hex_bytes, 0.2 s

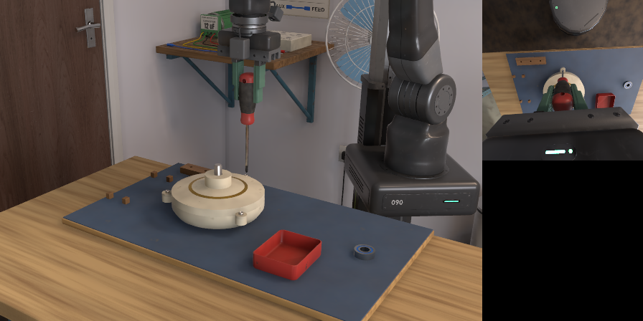R 16 302 1142, 0 100 1, 86 1 -51, 31. Camera 529, 0 36 93, 100 -1 0

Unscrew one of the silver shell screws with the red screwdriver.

7FE81B7FE7F07FDD7BCD5
